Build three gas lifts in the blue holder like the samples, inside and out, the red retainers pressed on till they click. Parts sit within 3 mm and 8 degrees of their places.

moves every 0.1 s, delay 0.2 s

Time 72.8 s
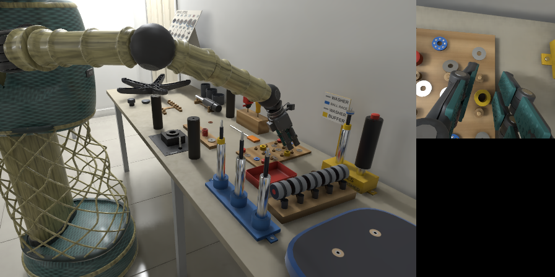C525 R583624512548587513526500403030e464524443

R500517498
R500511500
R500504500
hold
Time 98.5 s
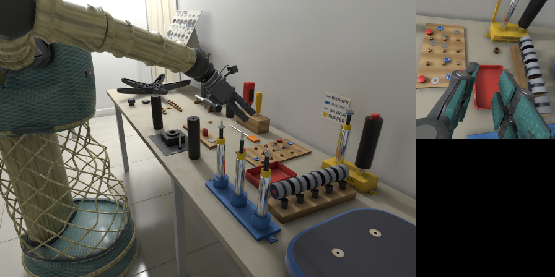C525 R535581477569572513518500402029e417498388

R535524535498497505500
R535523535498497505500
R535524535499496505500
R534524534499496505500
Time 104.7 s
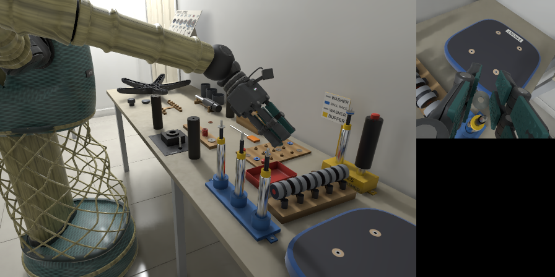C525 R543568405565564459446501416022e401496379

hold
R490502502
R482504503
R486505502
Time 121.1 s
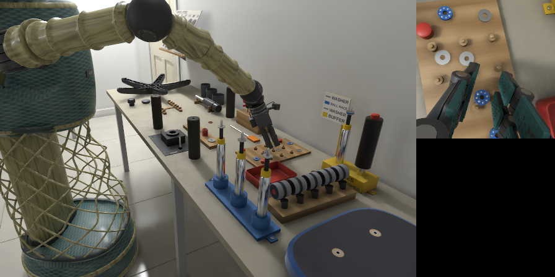C525 R565623513542591501502500400028e463507446

R499518498
R499518498
R500510499
hold
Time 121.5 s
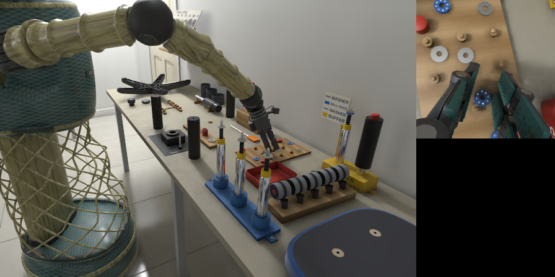C525 R564629513542591501502500400028e464510447

hold
R500500500
R500500500500500500490
R500500500
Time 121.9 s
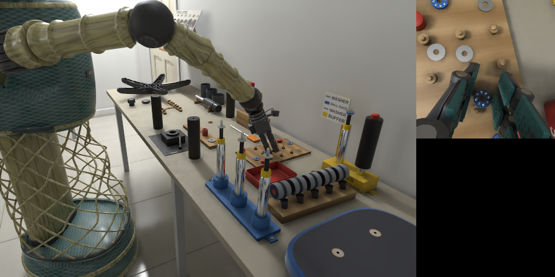C525 R564630513542591501502500400028e464511447

hold
hold
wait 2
R499486499
R497472497
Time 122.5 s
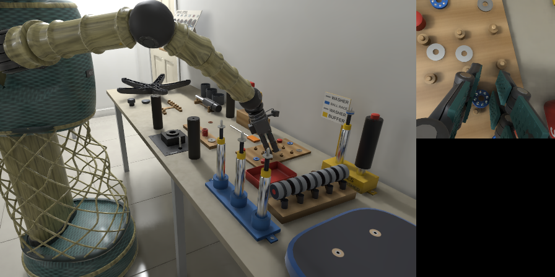C525 R564630513543591501502500400022e464511447

R490464489500501498500
R483463481500503496500
R478464474500504495500
R475466471500505494500
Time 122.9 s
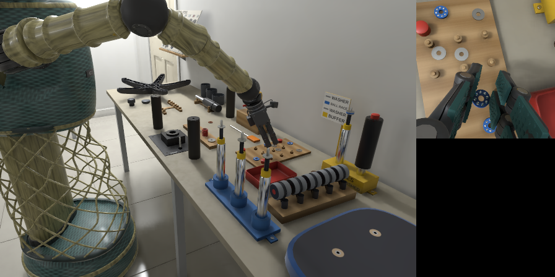C525 R560616508546589500499500400022e459499440

R475467471500506493500
R475468470499506493500
R475468470499505493500
R474469470499505493500
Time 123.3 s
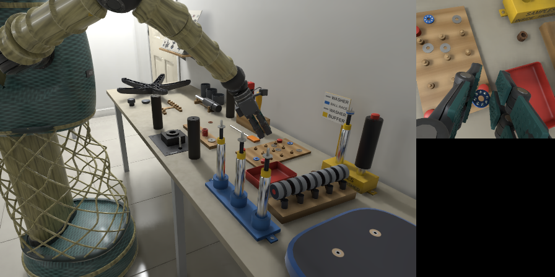C525 R549601495555583496491500400022e447486426

R474470469499506493500
R474470469498506493500
R474470469498506493500
R474470469498506493500
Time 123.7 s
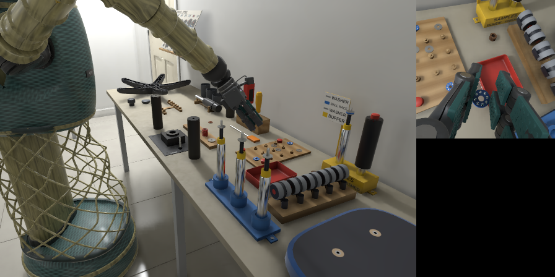C525 R538588481564576490484500401022e432479411

R473470468498506493500
R473471468498506493500
R474473468498505494500
R475477470498504495500
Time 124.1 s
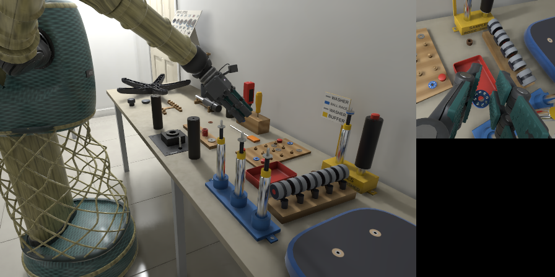C525 R526574467571568482475501403022e416476398

R480486477
R487495484499501499500
R494500492
hold
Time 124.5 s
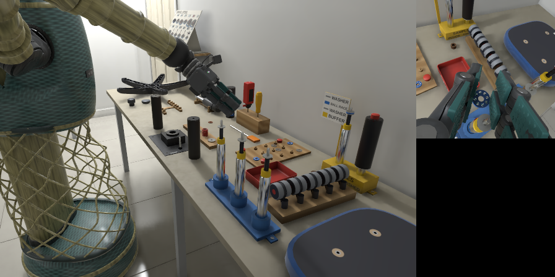C525 R517567456574564479472501404022e402477388

hold
hold
R490501499
R481504498
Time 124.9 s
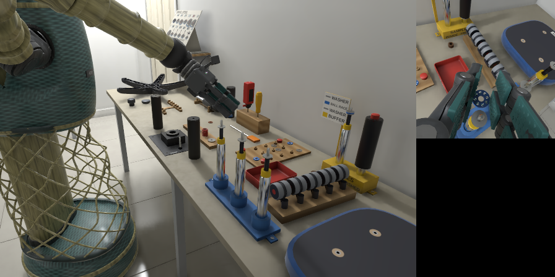C525 R516568456574564478472500404022e402477388

R486505499
R495508500
R500510501
R500510501
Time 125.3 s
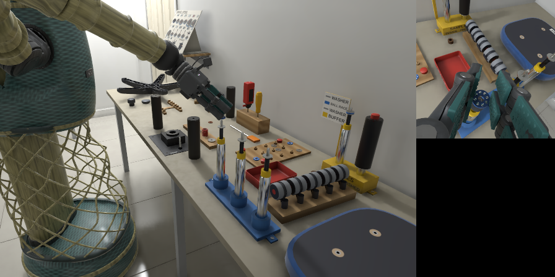C525 R511570455574564478472500404022e399479385

R500510500
R500510500
R500506501
hold
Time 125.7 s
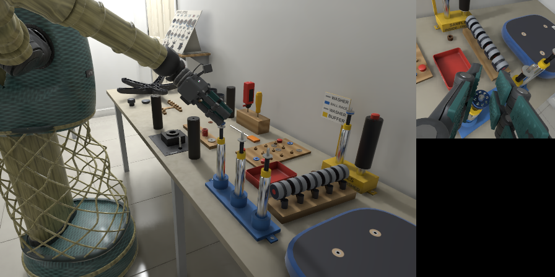C525 R511575455574564478472500404022e401481385

hold
hold
R500500500500501500510
R500500500500501500507
R500500501500500500500
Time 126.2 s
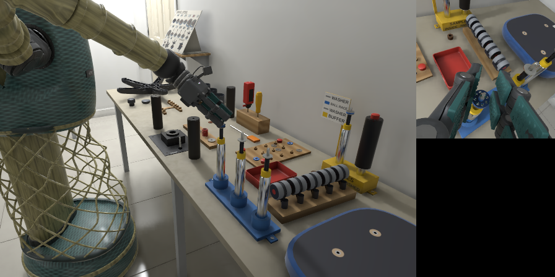C525 R511575455574564478472500404022e401482385

hold
hold
hold
R500487500
R501475502
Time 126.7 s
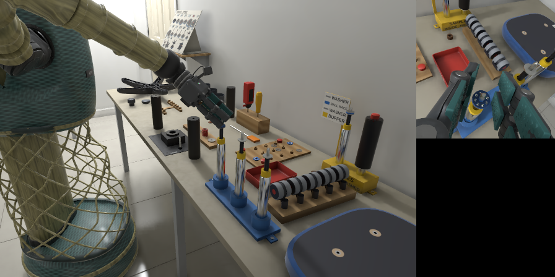C525 R511575455573564478471500404029e401482385

R506476508
R513486516
R522500525
R527512531500501501500
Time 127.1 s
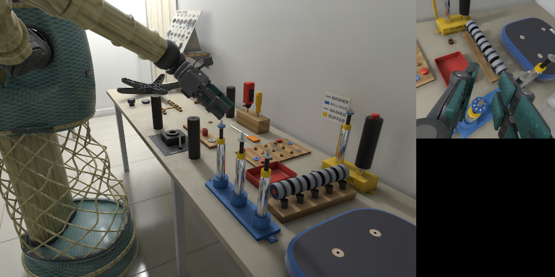C525 R513567457573564478471501404029e402476388

R528520533500505502500
R527524533501509503500
R526528532502512505500
R525532529502513506500
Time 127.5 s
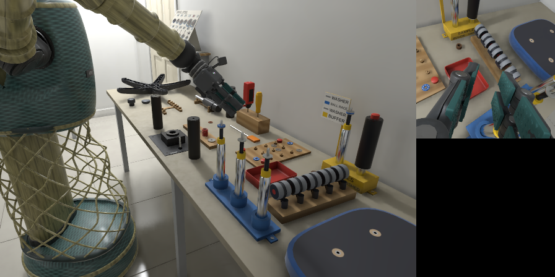C525 R525573470571566474466500406029e423475405

R523534528503513505500
R522535527504514505500
R521537525504514505500
R520538524503513505500
